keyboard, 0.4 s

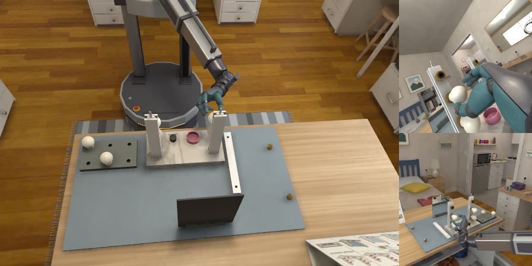R 88 805 636, 13 8 -99, -88 -45 -15, 51, tips 15 14 122, 24 80 123, 6 81 123, -9 31 77, -18 31 68. Base. Camera 973, 4 83 56, 100 -5 0

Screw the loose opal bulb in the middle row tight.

> d2 r2 k5 j47
